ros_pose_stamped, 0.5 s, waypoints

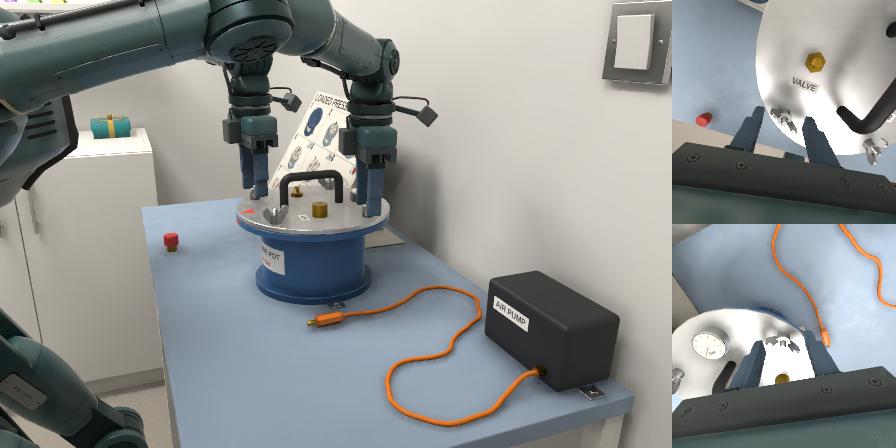R 567 -87 156, -1 1 -100, -12 -99 -1, 50. L 425 69 157, 1 0 -100, 14 -99 0, 50. Base. Camera 231 -846 402, 33 89 -32, 94 -35 0
right_pose: {position: {x: 0.5674, y: -0.0871, z: 0.1561}, orientation: {x: -0.998, y: 0.061, z: 0.003, w: 0.003}}
right_gripper: {position: 0.0499}
left_pose: {position: {x: 0.4254, y: 0.0691, z: 0.1565}, orientation: {x: 0.998, y: 0.070, z: 0.003, w: 0.000}}
left_gripper: {position: 0.0499}
base: {forward: 0.0000, left: 0.0000, turn_left: 0.000}

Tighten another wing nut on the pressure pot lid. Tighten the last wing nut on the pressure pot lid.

right_pose: {position: {x: 0.5679, y: -0.0865, z: 0.1560}, orientation: {x: -0.998, y: 0.062, z: 0.002, w: 0.004}}
right_gripper: {position: 0.0239}
left_pose: {position: {x: 0.4254, y: 0.0686, z: 0.1558}, orientation: {x: 0.998, y: 0.070, z: 0.002, w: 0.001}}
left_gripper: {position: 0.0239}
base: {forward: 0.0001, left: -0.0001, turn_left: 0.000}
